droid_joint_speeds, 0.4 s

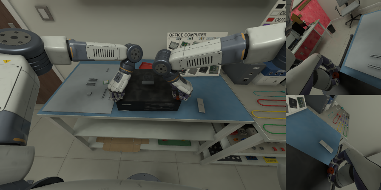R joints 115 19 -120 102 101 -102 166, 489 -150 110, 0 0 -100, -4 -100 0, 14, tips 15 31 124, 24 61 126, 7 60 125, -10 40 66, -21 39 59. L joints 104 24 -110 89 120 -110 -154, 471 153 109, 0 -1 -100, 80 -60 0, 14, tips 15 -32 125, 24 -61 126, 7 -60 126, -10 -40 66, -22 -39 60. Torso joints 600. Base. Head 4 48. Camera 128 6 510, 67 5 -74, 7 -100 0

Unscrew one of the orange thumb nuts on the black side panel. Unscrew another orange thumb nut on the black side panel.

[0.10, 0.12, -0.02, 0.39, -0.47, 0.22, -0.58, 1.00, 0.002, 0.030, -0.009, -0.004, -0.012, -0.004, -0.002, -0.012, -0.005, 0.000, 0.000, -0.008, 0.002, 0.000, -0.007, -0.02, 0.12, -0.01, -0.13, 0.35, 0.20, 0.67, 1.00, 0.003, -0.028, -0.009, -0.002, 0.020, -0.004, 0.001, 0.007, -0.005, 0.000, 0.000, -0.008, 0.002, 0.000, -0.008, 0.001, 0.000, 0.000, 0.000, 0.00, 0.00]
